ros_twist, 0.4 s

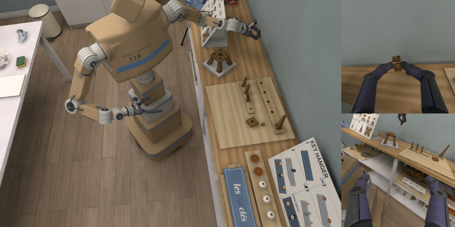R 269 -94 124, 11 94 -33, 98 -5 19, 126, tips 0 -74 146, 0 74 147. L 324 704 225, 26 78 -56, 88 -43 -20, 10, tips 0 13 145, 0 -14 146. Base. Camera 1055 -400 1381, -46 24 -86, 59 80 -9

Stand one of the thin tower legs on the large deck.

right_twist: {linear: {x: -0.003, y: 0.004, z: 0.001}, angular: {x: 0.00, y: 0.00, z: 0.00}}
right_gripper: {position: 0.126}
right_thumb: {thumb_x: 0.000, thumb_y: 0.000, thumb_z: 0.000}
right_index: {index_x: 0.000, index_y: 0.000, index_z: 0.000}
left_twist: {linear: {x: -0.003, y: 0.005, z: -0.002}, angular: {x: 0.00, y: 0.00, z: 0.00}}
left_gripper: {position: 0.000}
left_thumb: {thumb_x: 0.000, thumb_y: 0.000, thumb_z: 0.000}
left_index: {index_x: 0.000, index_y: 0.000, index_z: 0.000}
cmd_vel: {linear: {x: 0.020, y: -0.034}, angular: {z: 0.055}}
